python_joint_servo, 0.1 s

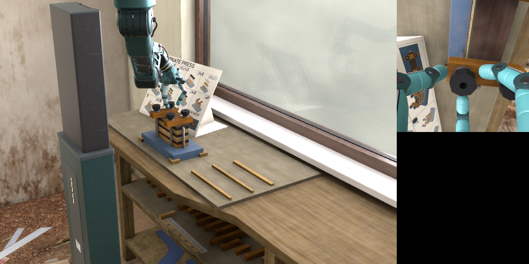R joints -58 37 68 -39 -96 -107, 405 396 197, 0 0 -100, -92 38 1, 48, tips 0 -32 152, 29 17 152, -28 16 152. Torso joints 788. Base. Camera -607 -1534 926, 48 80 -37, 86 -51 0
arm.servo_j([-1.016, 0.652, 1.186, -0.685, -1.674, -1.864])
arm.gripper.move(0.048)
arm.move_thumb(0.000, -0.032, 0.152)
arm.move_index(0.029, 0.017, 0.152)
arm.move_middle(-0.028, 0.016, 0.152)
torso.move(0.788)
base.move(0.000, 0.000, 0.000)

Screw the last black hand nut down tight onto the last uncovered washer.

arm.servo_j([-0.986, 0.546, 1.380, -0.524, -1.463, -2.309])
arm.gripper.move(0.049)
arm.move_index(0.029, 0.017, 0.153)
arm.move_middle(-0.027, 0.016, 0.152)
